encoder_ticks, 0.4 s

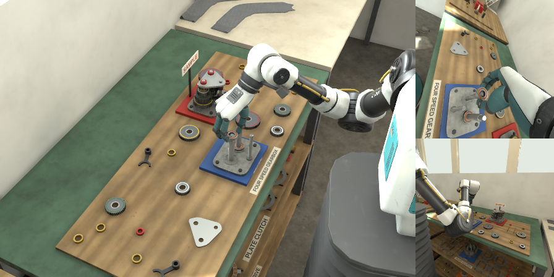R joints 11 33 128 55 -93 -17, 427 -244 141, 1 -1 -100, 69 72 0, 28, tips 15 24 124, 24 67 125, 6 67 125, -10 43 56, -22 42 51. Torso joints 320. Camera 298 713 1074, 14 -70 -70, -98 -21 1
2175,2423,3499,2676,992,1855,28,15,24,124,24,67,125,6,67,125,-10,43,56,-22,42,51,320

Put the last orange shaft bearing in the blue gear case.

2142,2390,3473,2635,1021,1806,13,16,38,121,23,60,123,6,60,123,-10,42,57,-22,42,51,320
